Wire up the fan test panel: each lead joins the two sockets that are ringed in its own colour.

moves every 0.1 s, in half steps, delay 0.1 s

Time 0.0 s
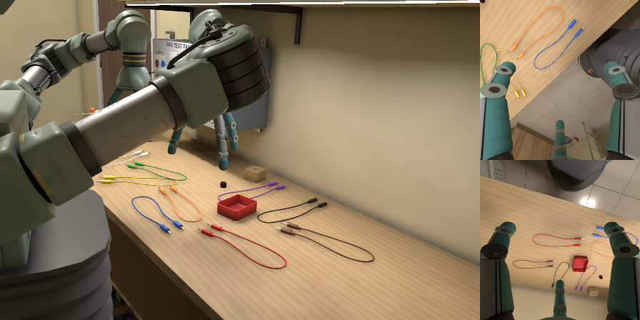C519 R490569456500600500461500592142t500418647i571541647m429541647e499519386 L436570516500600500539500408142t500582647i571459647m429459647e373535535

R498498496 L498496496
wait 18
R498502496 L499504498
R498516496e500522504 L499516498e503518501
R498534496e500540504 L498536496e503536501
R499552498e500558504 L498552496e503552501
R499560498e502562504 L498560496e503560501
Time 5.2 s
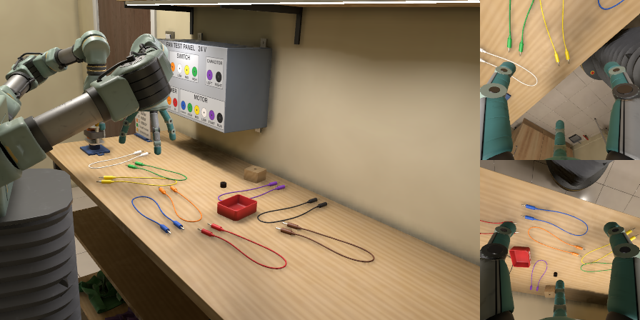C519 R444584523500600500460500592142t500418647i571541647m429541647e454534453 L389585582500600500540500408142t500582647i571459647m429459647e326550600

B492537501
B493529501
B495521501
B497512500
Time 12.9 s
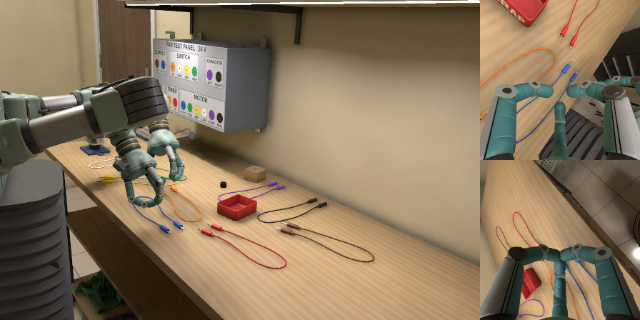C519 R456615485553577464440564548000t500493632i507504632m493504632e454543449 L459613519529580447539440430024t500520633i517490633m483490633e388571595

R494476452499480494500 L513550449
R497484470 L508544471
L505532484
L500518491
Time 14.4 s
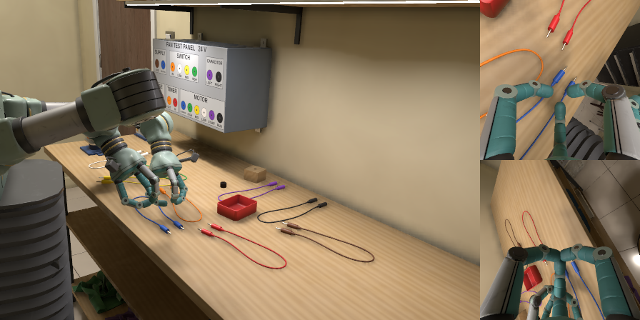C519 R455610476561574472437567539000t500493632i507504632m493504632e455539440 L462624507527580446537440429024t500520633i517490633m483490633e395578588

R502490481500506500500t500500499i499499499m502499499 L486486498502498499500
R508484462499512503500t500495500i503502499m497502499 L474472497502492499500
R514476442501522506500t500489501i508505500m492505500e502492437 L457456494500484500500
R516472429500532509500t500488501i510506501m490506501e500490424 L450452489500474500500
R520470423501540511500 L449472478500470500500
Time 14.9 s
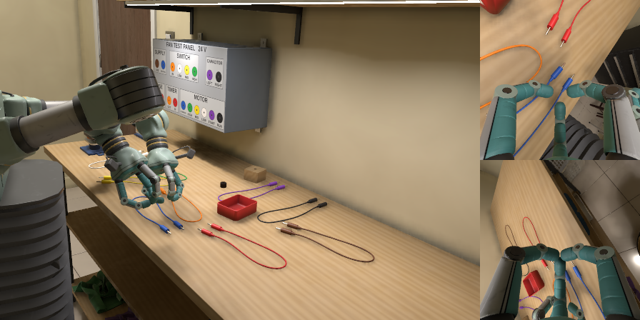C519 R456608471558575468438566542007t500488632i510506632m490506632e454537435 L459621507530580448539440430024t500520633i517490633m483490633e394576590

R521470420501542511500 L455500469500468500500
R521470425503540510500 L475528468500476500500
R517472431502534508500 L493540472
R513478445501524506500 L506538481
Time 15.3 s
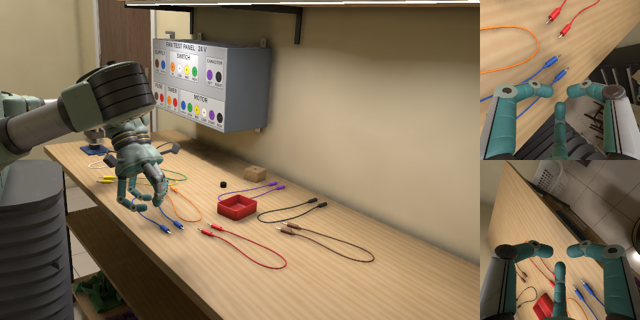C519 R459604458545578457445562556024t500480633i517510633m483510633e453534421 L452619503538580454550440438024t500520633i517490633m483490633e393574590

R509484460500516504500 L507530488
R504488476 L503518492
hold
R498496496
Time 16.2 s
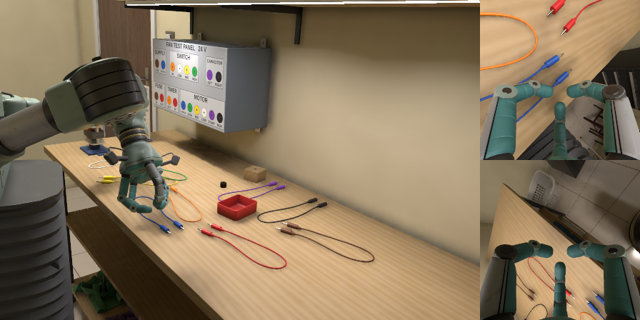C519 R461601450537580453451560563025t500480633i518510633m482510633e451532412 L453626500539580455552440439024t500520633i517490633m483490633e395578588

L512532483
L515542477
L515542477
L514536479
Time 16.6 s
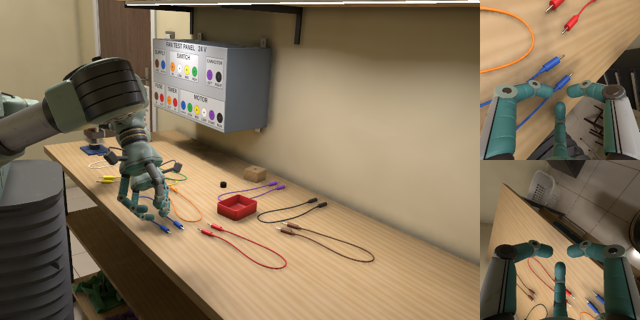C519 R461601450537580453451560563025t500480633i518510633m482510633e451532412 L455631498539580455552440439024t500520633i517490633m483490633e397581586

L510528484
L507518488
L503512492
L500508496
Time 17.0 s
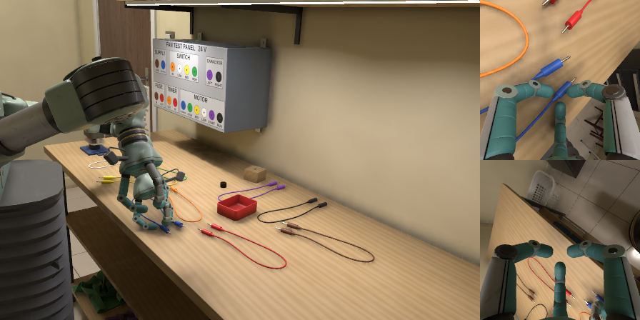C519 R461601450537580453451560563025t500480633i518510633m482510633e451532412 L457636495539580455552440439024t500520633i518490633m483491632e399585582

Li500499500m500499500
hold
Li499499500m500498501
hold
Lt500495500i496501501m503500501
L499502498m504501501
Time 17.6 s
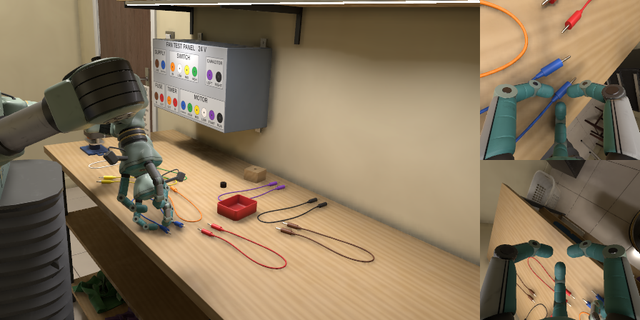C519 R461601450537580453451560563025t500480633i518510633m482510633e451532412 L457636495539580455552440439023t500520633i517491632m483491632e399585582

L499500498t500495500i496501501
L499498498t500496500i495502500m505501500
Lt500496500i495502500m505502500
Lt500496500i495502500m505502500
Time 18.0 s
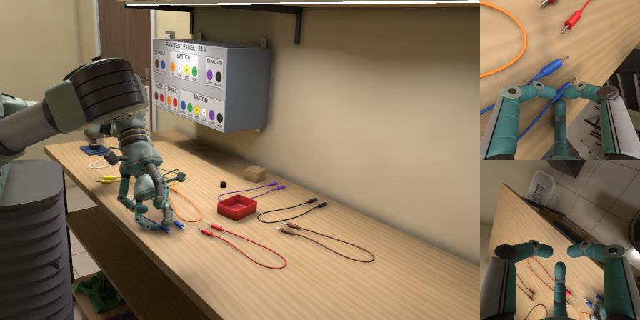C519 R461601450537580453450560563025t500480633i518510633m482510633e451532412 L458636495539580455552440439012t500513633i513493633m487493633e399585582

Lt500500499i498500499m501500499
Lt500497498i494503496m505502496
hold
L498492501m505502497
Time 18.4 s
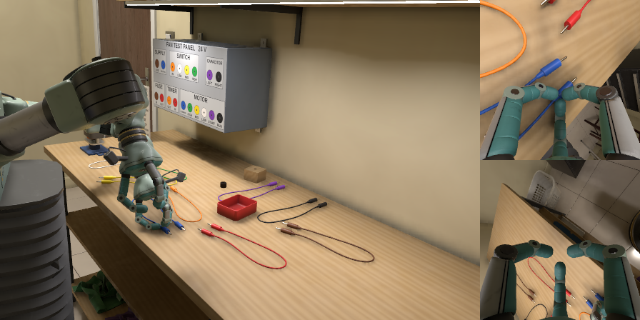C519 R461601450537580453450560563025t500480633i518510633m482510633e451532412 L458636495539580455552440439007t500511632i510494632m489494632e399585582

L497486499t500498499i495503496m505502497
L497476499t500498499i494503495m506503496
L497466499t500498499i493503495
L497450504t500498499i492503495m506503496
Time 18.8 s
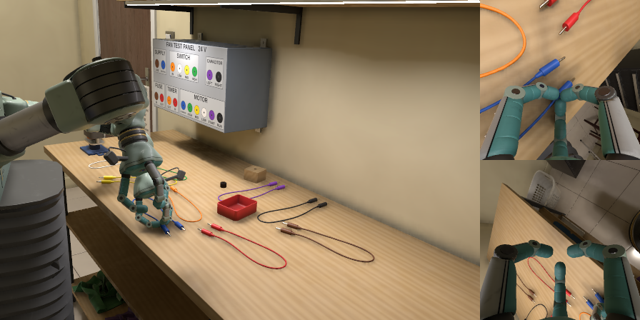C519 R461601450537580453450560563025t500480633i518510633m482510633e451532412 L458634495539580455552440439004t500509630i509496632m490495631e399584582

R497498504 L499438512t500497499m507503496
R495500521 L500432540497496499500i492503495
R492502542500498500500e511510546 L501434573496490500500t500496498i491504494m509504494
R489506572500496500500 L503444606495484498500t500496498i490504493m510504493
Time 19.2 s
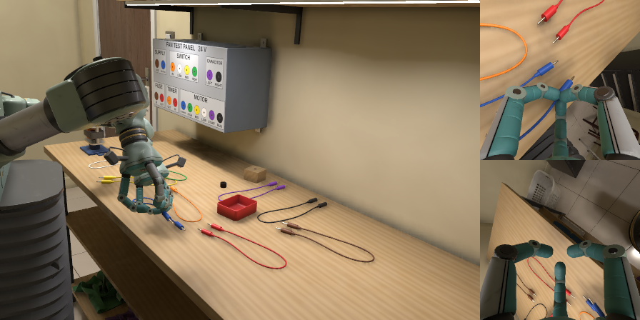C519 R461601451537580453450560563025t500480633i518510633m482510633e451532413 L458624498540580455552440440002t500507630i509496632m490496632e399579584

R488510597500492500500 L503456623495480498500t500495498i489505492m511505493
R485512619499490498500 L504466630493476499500i488505491m511505492
R484516631500488500500e506520629 L502474631493474499500t500494497i487506490m512506491e425492564
R482516636502486499500e500526631 L504476630492474497500m513506490
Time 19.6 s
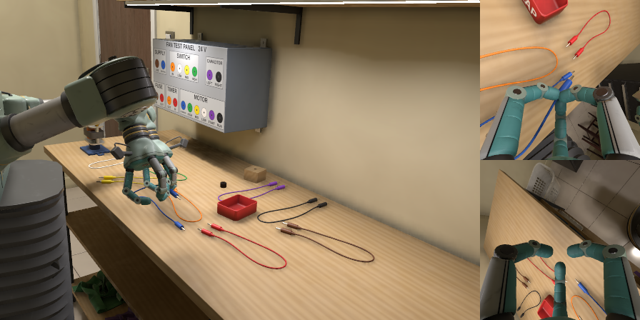C519 R460603467539580454448560560025t500480633i518510633m482510633e453532427 L459617518545578457559437449002t500506630i509496632m491496632e388575595

R482520636502486499500e496536627 L504478630494474496500t500494496i486507489
R484522635502486499500e488538624 L504478630494474496500
R488530633502486499500e485550619 L503480628494474496500
R494546623502486499500e487568609 L504482621495478498500
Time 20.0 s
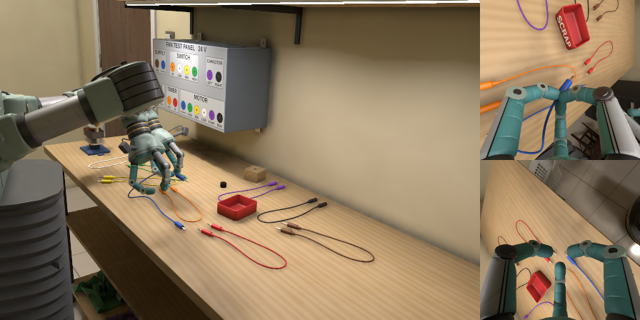C519 R457607491542580457444560556025t500480633i518510633m482510633e452536450 L460614541553575461565434461001t500506630i509496633m491496632e375574605

R501564606500488500500 L504482607496484497500
R510574566500492500500 L503486583497490499500
R518574527 L502490559499494498500
R519560497 L502492530500496500500
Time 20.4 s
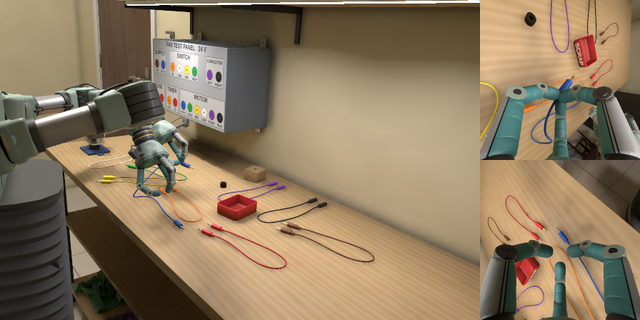C519 R458618508545580459440561552025t500480633i518510633m482510633e450548467 L461611559557574464567433469001t500506630i509496633m491496632e365574610

R514544488502498499500
R508524489
hold
hold
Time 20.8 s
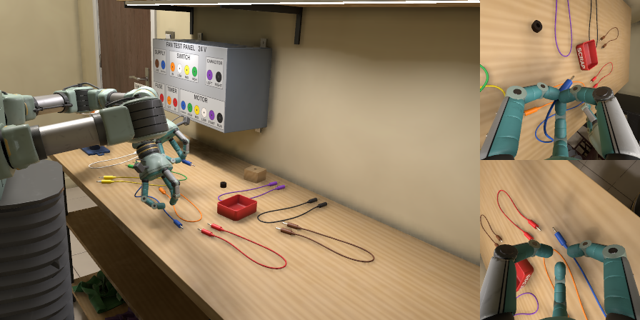C519 R461625507545580460440560552025t500480633i518510633m482510633e452556466 L462611562558574465567433470001t500506630i509496633m491496632e364574611

hold
hold
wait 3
R501496497 L499498494
hold
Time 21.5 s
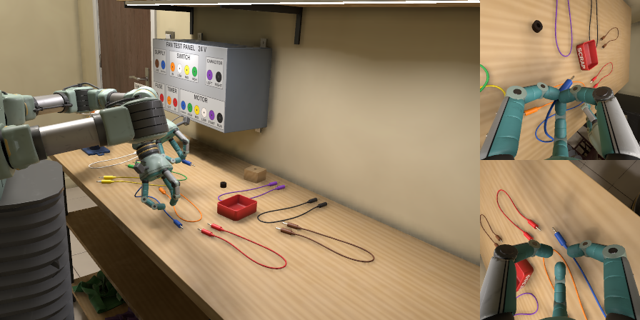C519 R461626507545580460440560552025t500480633i518510633m482510633e452556466 L462611562558574465567433470001t500506629i509496633m491496632e364574611

hold
hold
hold
R504510494500506500500
R509524491500514500500
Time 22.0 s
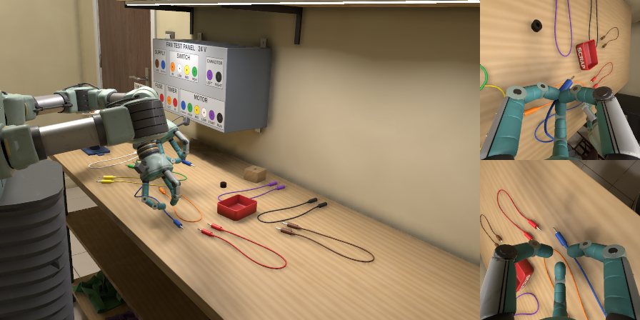C519 R461625507545580460440560552025t500480633i518510633m482510633e452556466 L462611561558574465567433470001t500506629i509496633m491496632e364574611

R516536488500522500500e505542502
R518540487502526499500e505544502
R517536485502520499500e505536497
R514530484500514500500e504528496
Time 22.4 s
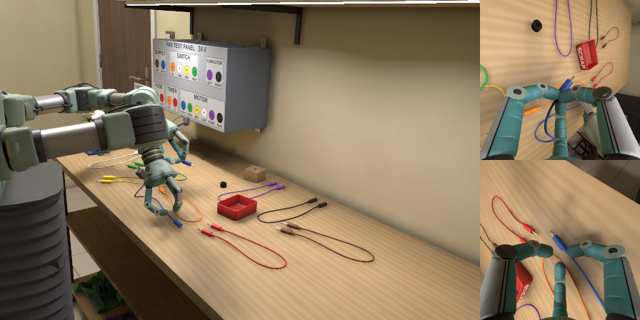C519 R463631506541580456446560558025t500480633i518510633m482510633e453561466 L462611561558574465567433470001t500506629i509496633m491496632e364574611

R509520487e505526493
R505514488t500505500i496497499m504497499e505524493
R504508494t500506500i495497499m505497499e504516494
hold
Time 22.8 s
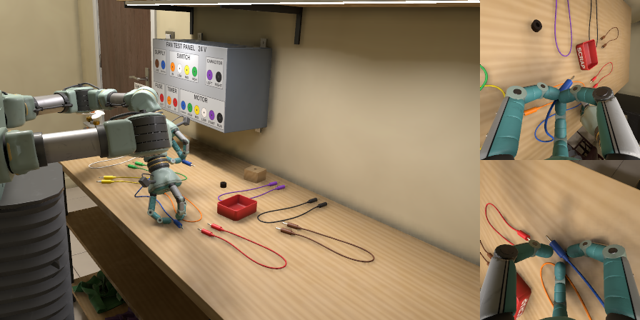C519 R465635504538580453449560561023t500481633i517510633m483510633e453564465 L462611561558574465567433470001t500506629i509496633m491496632e364574611

Rt500504500i496498500m504498500
Rt500504500i496498500m504498500
Rt500504500i496498500
Rt500505500i496497500m504498500
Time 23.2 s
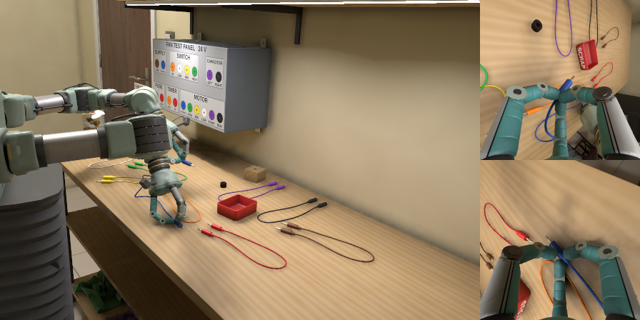C519 R466636503538580453449560562011t500487633i512507633m488506632e453565465 L462611561558574465567433470001t500506629i509496633m491496632e364574611

Rt500502499i497498498m503499499
Rt500503498i494496496m506497497
R500496496t500503498i493496495m507497496
R498488496 L499494498
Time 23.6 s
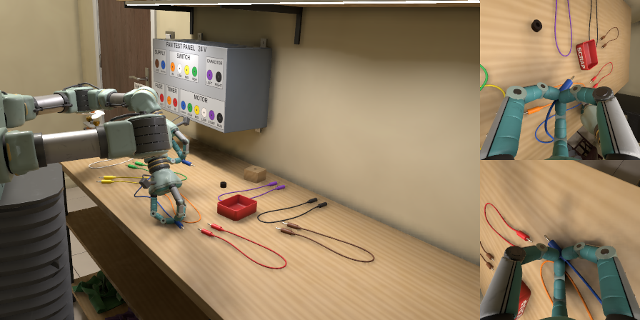C519 R466636503538580453449560562006t500490632i510505633m489505633e453565465 L462611561558574465567433470001t500506629i509496633m491496632e364574611

R498476496t500503499m507498496 L498480496
R499466498i493497495m507497495 L496462497
R499448498t500502499i492497495m508497495 L497438499
R499432498t500503499i492497495m508497495 L494418501499496498500
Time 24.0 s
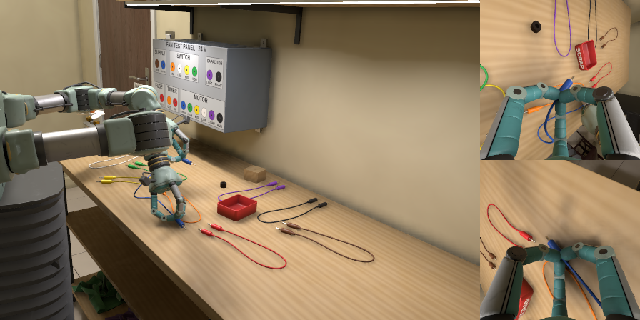C519 R466633503538580453449560561002t500493630i509504632m491504633e453562465 L462609561558574465568433470001t500506629i509496633m491496632e364573611

R498406501t500504498i491496494m509496494 L488400508497486499500
R497388504502498499500i490496493m510496493 L480390514495474498500
R495384512500486496500t500504498i489495493e482426495 L474392520494464496500
R492392520499472494500m510495492 L470402521493458495500
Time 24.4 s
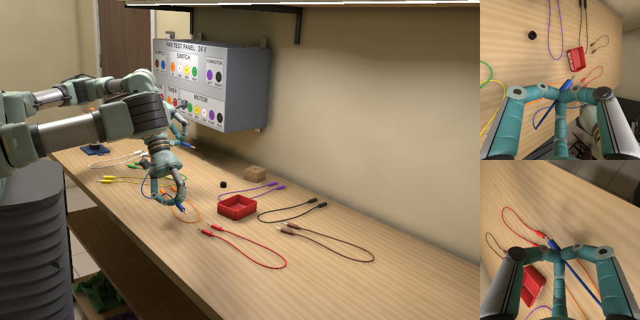C519 R466620504538580453449560562002t500494630i509504633m491504633e452551464 L460594563560573468569432475001t500506629i509496633m491496632e363566611

R492412524498460492500 L469412524493454495500
R494428528499456489500t500504498i489495492m511495492 L470418526493454495500
R494442528501454488500 L470424526493454495500
R494450528501454488500e497484490 L470426526493456495500
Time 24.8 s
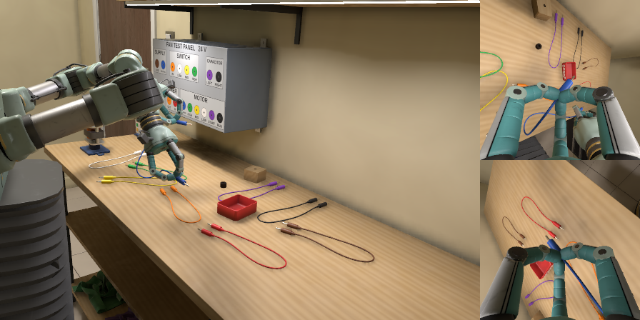C519 R465604508550578462441563551001t500494630i509504633m491504633e449541463 L456579568569570481570429496001t500506629i509496633m491496632e357558613

R492454529501454488500e501490488 L469428527493456495500
R492458529503454487500 L466426530494454492500
R492460529504452489500 L464424531494454492500
R493464530505452488500 L462422532494456492500
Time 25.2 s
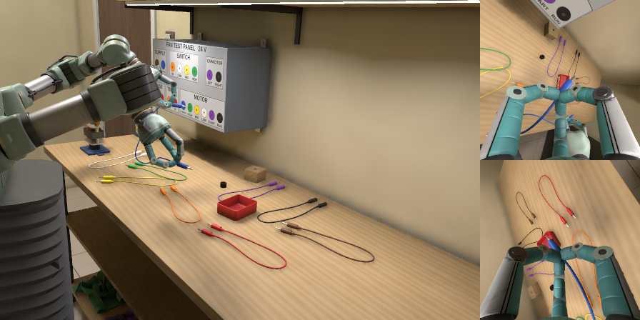C519 R464596514563574478434567534001t500494630i509504633m491504633e449538461 L451566573574567497566427518001t500506629i509496633m491496632e353551613

R494466532506452490500 L462420532495460494500
R494468532506454490500 L464422531497464495500
R493468535507454492500 L469432528498474496500
R494468537509454491500e527570482 L477448520498482496500
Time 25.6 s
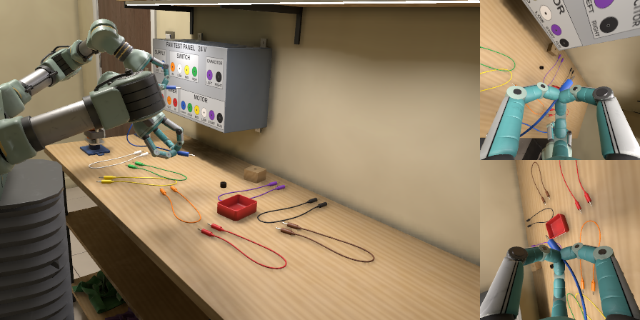C519 R463590520571571499431570517001t500494630i509504633m491504633e452543458 L445554580576564514556425535001t500506629i509496633m491496632e349544612

R491468540510454493500e527584487 L486468512
R493468544510454493500e523592493
R493466548510454493500 L497494499
R494466550511456495500t500505497i489495491m512495491
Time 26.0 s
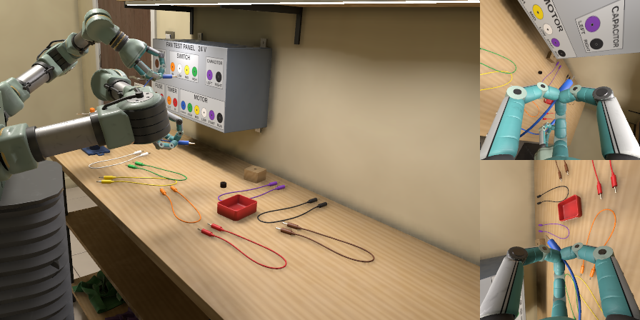C519 R462585528571567522431572501001t500494630i509504633m491504633e456554455 L442547583576563519552425540001t500506629i509496633m491496632e347540611

R493468548509464496500i489495492m511495492
R493472539507474496500i489495491
R495480525i489495492
R496488511
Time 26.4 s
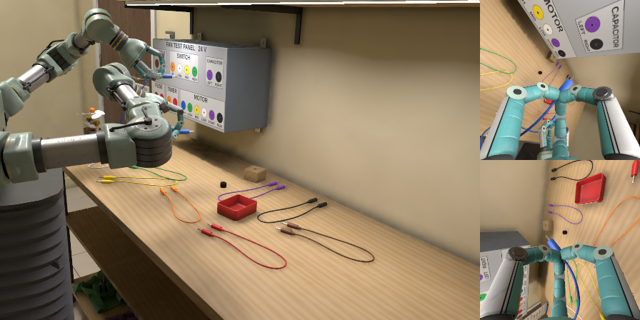C519 R461580537566564540434574490001t500494630i509504633m491504633e457566457 L442547583576563519552425540001t500506629i509496633m491496632e347540611

R498494501502498499500
hold
hold
hold
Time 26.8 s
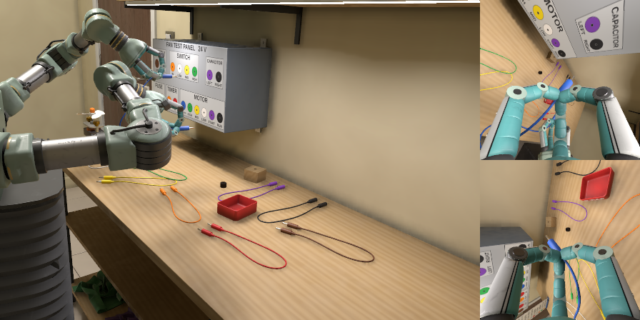C519 R461579539565563543435575489001t500494630i509504633m491504633e456567458 L442547583576563519552425540001t500506629i509496633m491496632e347540611

B500503502
B501512508
B503524517
B505537526
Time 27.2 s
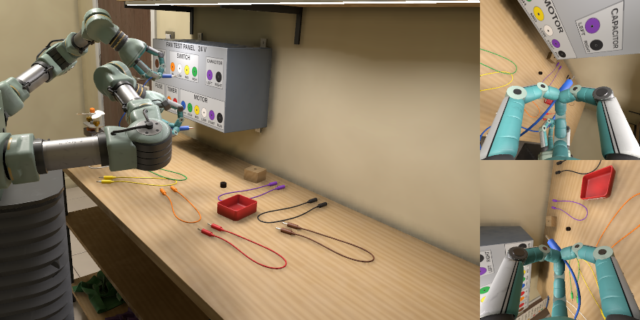C519 R461578540564563544435575489001t500494630i509504633m491504633e456567461 L441547584575563520552425540001t500506629i509496633m491496632e346540612

B505548533
B505556537
B506560540
B506561541
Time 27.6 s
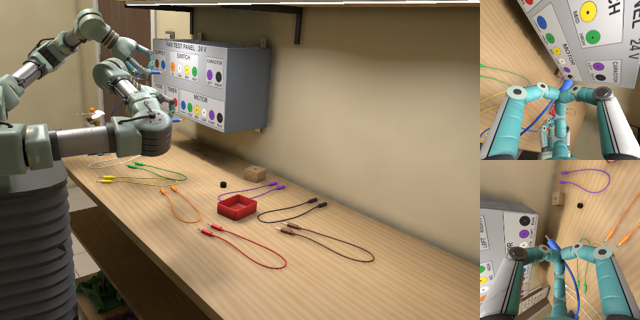C519 R448579569560563549436575483001t500494630i509504633m491504633e451567488 L425547612573563526548425545001t500506629i509496633m491496632e328540630

B505558540
B505552536
B504544531
B504533523
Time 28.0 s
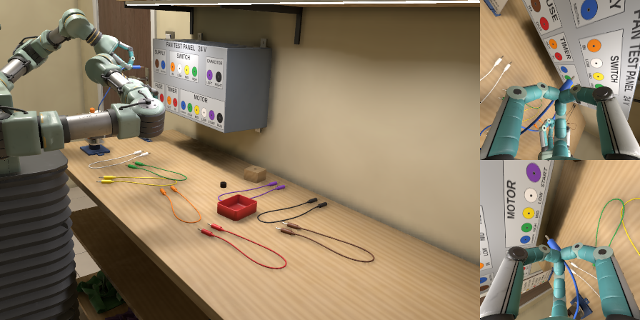C519 R428579604555563555439575475001t500494630i509504633m491504633e441567523 L400547644570563534543425550001t500506629i509496633m491496632e302540650

B502521514
hold
hold
hold
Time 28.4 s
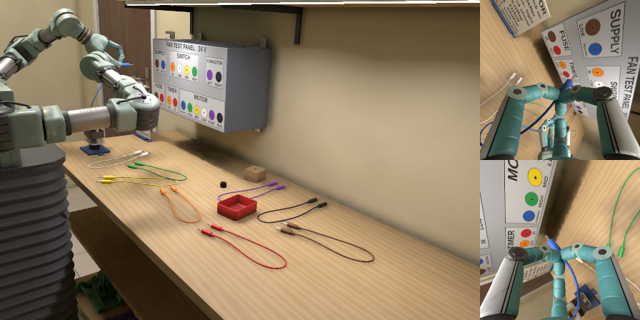C519 R419579618552563558440575473001t500494630i509504633m491504633e436567537 L389547656569563537540425552001t500506629i509496633m491496632e292540658

hold
hold
hold
hold
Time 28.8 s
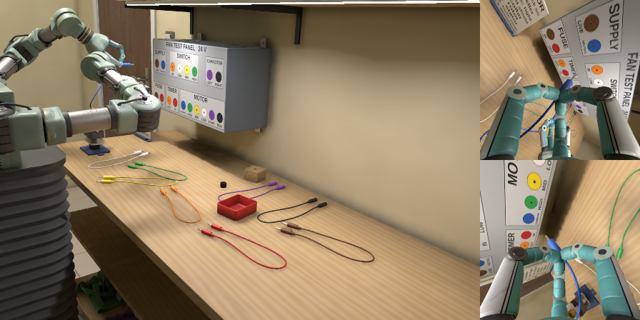C519 R420579616552563558439575473001t500494630i509504633m491504633e435567537 L390547654568563537540425552001t500506629i509496633m491496632e291540657

hold
hold
hold
hold
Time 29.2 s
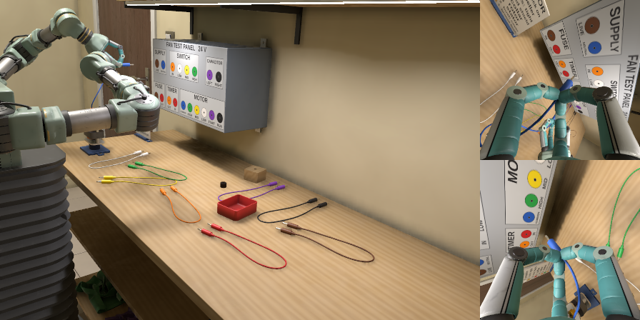C519 R420579617552563558440575473001t500494630i509504633m491504633e435567537 L390547655568563537540425552001t500506629i509496633m491496632e291540658

hold
hold
hold
hold
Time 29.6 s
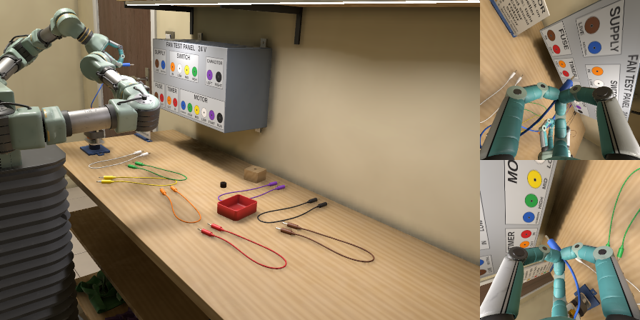C519 R420579617552563558440575473001t500494630i509504633m491504633e435567537 L389547655568563537540425552001t500506629i509496633m491496632e291540658

hold
hold
hold
hold
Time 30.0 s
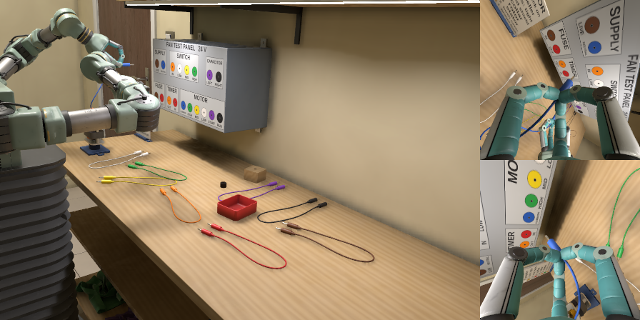C519 R420579617552563558440575473001t500494630i509504633m491504633e435567537 L390547655568563537540425552001t500506629i509496633m491496632e291540658

hold
hold
R499498498 L502496499
R504502512 L511498508
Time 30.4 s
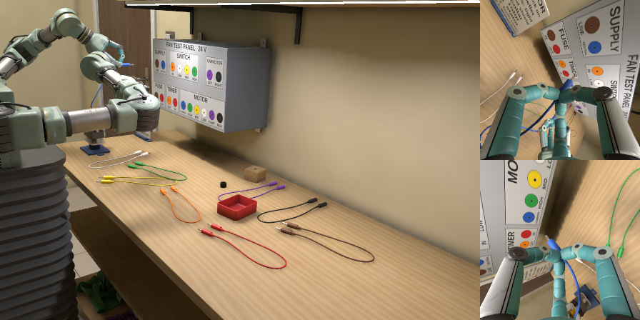C519 R420579617552563558440575473001t500494630i509504633m491504633e435567537 L390547655568563537540425552001t500506629i509496633m491496632e291540658

R509508531 L524498522
R522514554 L542500540499500503500
R536516569 L557498552
R555512575 L570498559499498503500
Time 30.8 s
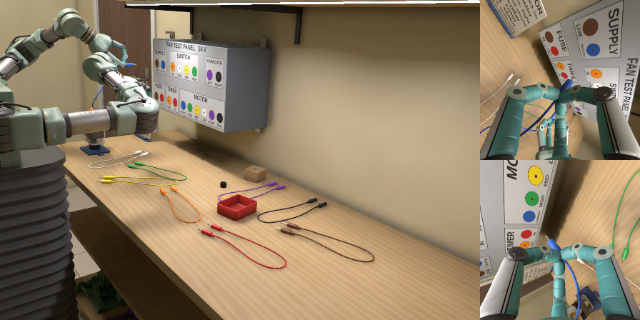C519 R421580621552563558440575473001t500494630i509504633m491504633e434570540 L393547658568563537541425552001t500506629i509496633m491496632e294541658

R565508573t500506497i488494491m512494491 L573496558
R562502558t500507496i487493489m514493489 L565496550
R553498543t500507495i485493488m515493488 L551496540
R539496530t500508495i485492488 L536496527
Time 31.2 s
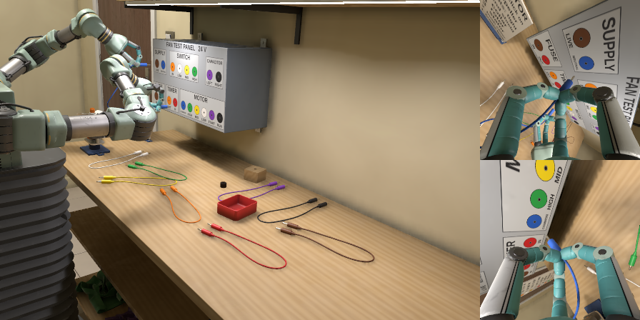C519 R431582634552564557439574472001t500494631i509504633m491504633e430576545 L405547668567564537542426553001t500506629i509496633m491496632e304541657

R528496520t500506497i487493490m513493490 L524496517
R516496510t500505497i489494491m511494491 L513496509
hold
hold
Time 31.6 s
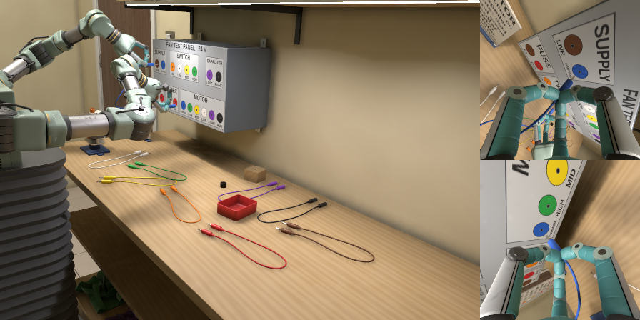C519 R437582639552563558440575473001t500494631i509504634m491504634e429576546 L410547673567564537541426553001t500506629i509496633m491496632e308541656

L500496496
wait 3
R502498499 L505496497
R506498504 L511498499
R510498506 L517498503
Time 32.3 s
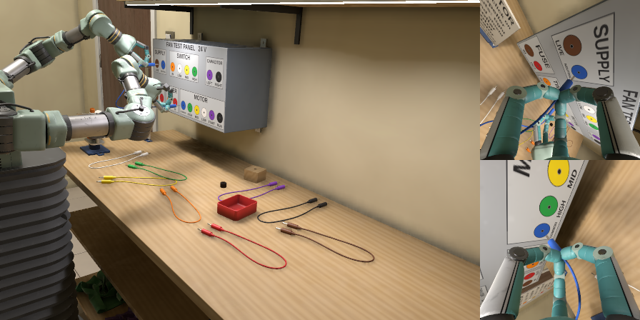C519 R437582639552563558440575473001t500494631i509504634m491504634e429576546 L411547673567564537541426553001t500506629i509496633m491496632e308541656

R511496508 L518498505
R511496508502498499500 L515498504
R510496506 L513498503
R510498506 L512498501
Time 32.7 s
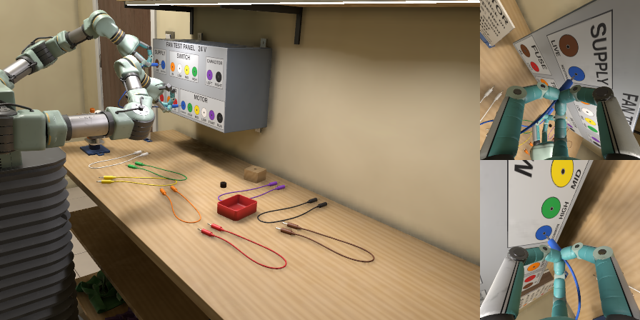C519 R439582641552563558440575473001t500494631i509504634m491504634e428576547 L413547674567564537541426553001t500506629i509496633m491496632e311541656

R508500507500500500500 L513500503
R510500506 L513498505
R510498506 L512498505
L508496503
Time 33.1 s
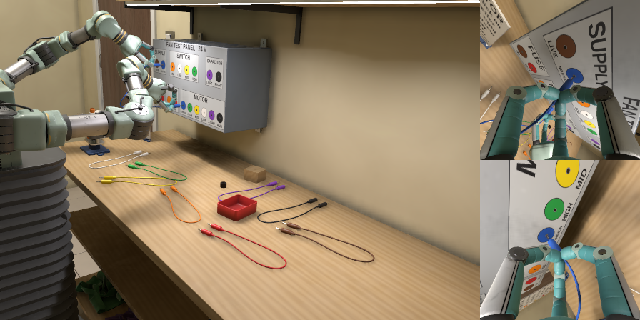C519 R441583643552563558440575473001t500494631i509504634m491504634e427576547 L416548675567564537541426553001t500506629i509496633m491496632e313541655

hold
R504496498t500506496i487493490m513493490
Rt500507496i486493489m514493489
Rt500508495i485492488m515492488
